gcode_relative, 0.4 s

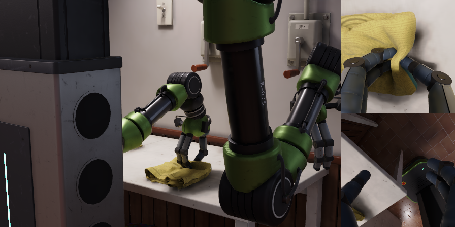R 501 -164 122, 9 0 -100, -61 -79 -6, 89, tips 0 -54 145, 12 53 147, -12 53 147. L 540 212 23, -20 4 -98, 96 -19 -21, 4, tips 0 9 143, 12 -11 145, -12 -12 145. Base. Camera -561 -623 431, 76 62 -18, 63 -77 -1

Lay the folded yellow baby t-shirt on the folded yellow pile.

T1 G91 G1 X0.0 Y0.0 Z0.0 A0.0 B0.0 C0.0 S90.2
T2 G91 G1 X-1.8 Y0.2 Z9.1 A-0.1 B-0.6 C0.0 S0.0
T2 M100 (thumb) 0.0 -2.1 -0.2
T2 M100 (index) 0.0 3.4 -0.2
T2 M100 (middle) 0.0 3.3 -0.4
